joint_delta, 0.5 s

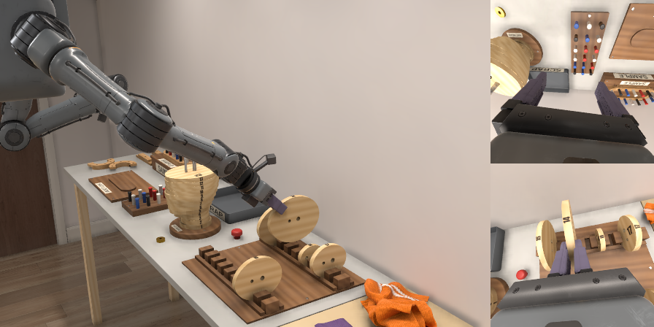R joints 46 48 -82 84 -10 -29 -96, 616 -259 164, 69 13 -71, 17 -99 -1, 13. L joints -24 1 2 137 33 -94 -33, 336 300 260, 34 0 -94, 0 100 0, 94. Torso joints 611. Base. Camera 7 -1783 818, 30 90 -30, 94 -33 -4

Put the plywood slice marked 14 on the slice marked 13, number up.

R523598597638372593678487 L500501500500500500501500 B500500500
